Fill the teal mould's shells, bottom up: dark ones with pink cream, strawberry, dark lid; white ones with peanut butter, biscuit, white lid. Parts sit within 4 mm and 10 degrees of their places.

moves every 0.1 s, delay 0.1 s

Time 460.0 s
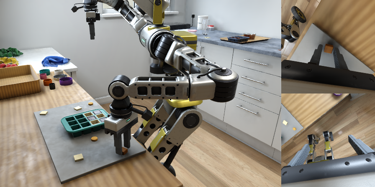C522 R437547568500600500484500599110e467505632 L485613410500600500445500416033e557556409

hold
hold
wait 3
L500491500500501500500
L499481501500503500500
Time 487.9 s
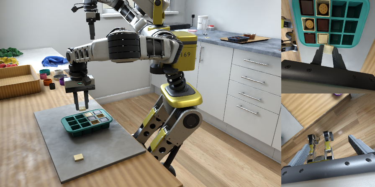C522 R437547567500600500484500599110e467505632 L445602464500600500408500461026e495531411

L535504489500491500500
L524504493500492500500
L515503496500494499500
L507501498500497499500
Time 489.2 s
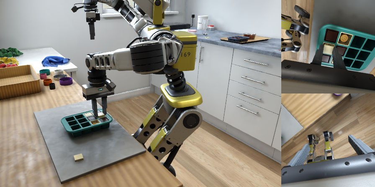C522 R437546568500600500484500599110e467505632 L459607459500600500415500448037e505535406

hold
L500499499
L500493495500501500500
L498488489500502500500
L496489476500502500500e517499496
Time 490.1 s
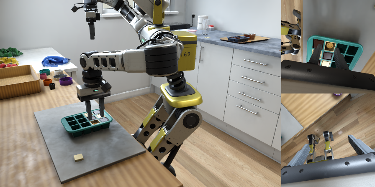C522 R437547568500600500484500599110e467505632 L457602441500600500413500452036e518538402

L492501445499503500500
L492504446499503500500
L492508448499503500500
L493513453500503500500
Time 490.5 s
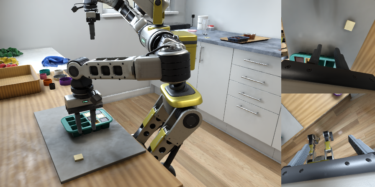C522 R437547568500600500484500599110e467505632 L453603418500600500411500455036e523540402

L495516460
L496516473499502500500
L497513484e495498501
L498507493e498498500
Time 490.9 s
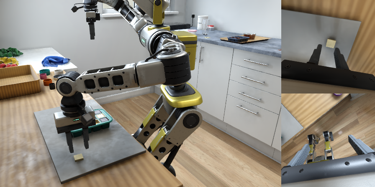C522 R437547567500600500484500599110e467505632 L451610404501600500409501458036e521541402

Le499499500
hold
L500500500
L500501500
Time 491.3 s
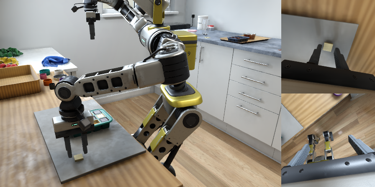C522 R436547568500600500484500599110e467504632 L451611402501600500409500458036e521541402

L501506500
L501511501
L501509501
L500504500
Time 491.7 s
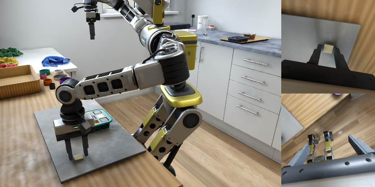C522 R436547567500600500484500599110e467505632 L451614403501600499409500458036e520541402

hold
hold
L500500500500500500488
hold
hold
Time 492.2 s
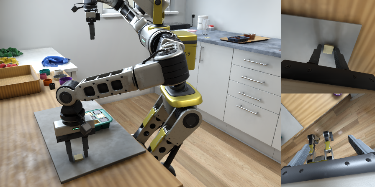C522 R437547568500600500484500599110e467505632 L451614402501600499409500458026e520541402

hold
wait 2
L500491500
L500482502
L501476511500499500500
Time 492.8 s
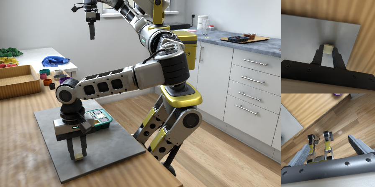C522 R437547567500600500484500599110e467504632 L451611403500600499409500458026e521541402

L502476521500498500500
L504480533500498500500
L505488542500498500500
L505494546500497500500
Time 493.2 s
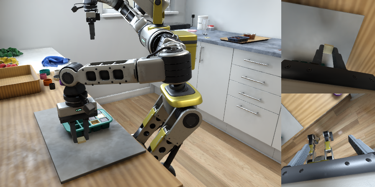C522 R437547568500600500484500599110e467504632 L453603416500600499411500455026e523540402

L505498546501497500500
L506501546501497500500
L506502546e484493503
L505503541500498500500
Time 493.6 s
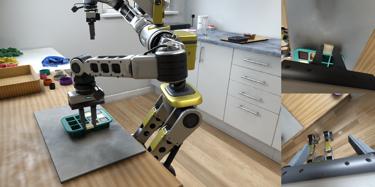C522 R437547567500600500484500599110e467505632 L455603438500600499412500452026e518538402

L503503534500497500500
L503504524
L502503514501498500500
L501501506
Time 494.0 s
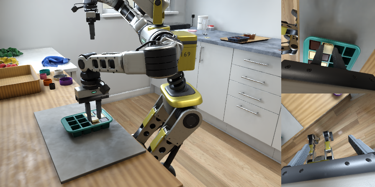C522 R437546568500600500484500599110e467505632 L457604446500600500414500448026e513537403

L500500502
hold
hold
L499504500
L499507499
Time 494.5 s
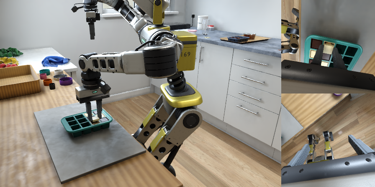C522 R437546567500600500484500599110e467505632 L457604447500600500414500448026e513537403

L499507499
L500505500500500500507
hold
hold
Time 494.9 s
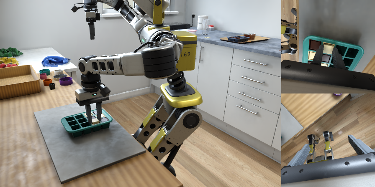C522 R437547568500600500484500599110e467505632 L456607447500600500414500448033e512537403

hold
L500499500500500500512
L500493500
L500485500500500500535
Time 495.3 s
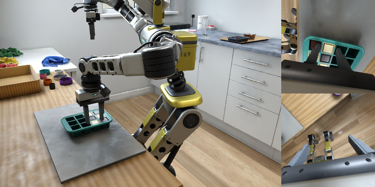C522 R437547568500600500484500599110e467505632 L456606447500600500414500448045e512537403

L501475503
L501467506500500500536
L502463509e499487502
L503464511e497485503
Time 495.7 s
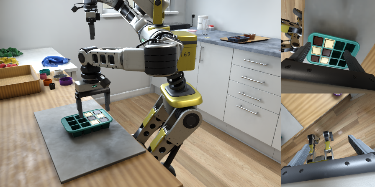C522 R437547567500600500484500599110e467505632 L457593449500600500414500448110e513534404

L503471511
L502478510
L501486507
L501492504
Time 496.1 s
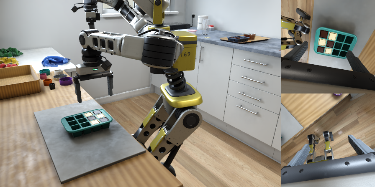C522 R437547568500600500484500599110e467505632 L458583453500600500414500448110e511530405

L500497502
L500499501
hold
hold
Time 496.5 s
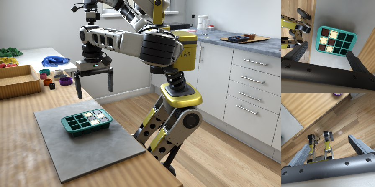C522 R437547568500600500484500599110e467505632 L458582454500600500414500448110e511529405

hold
hold
hold
hold
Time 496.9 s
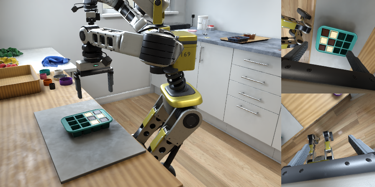C522 R437547568500600500484500599110e467505632 L458582454500600500414500448110e511529405

hold
hold
hold
hold
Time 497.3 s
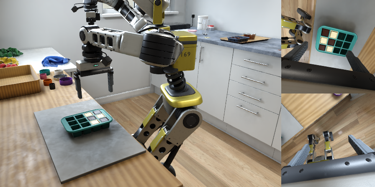C522 R437547568500600500484500599110e467505632 L458582454500600500414500448110e511529405

done
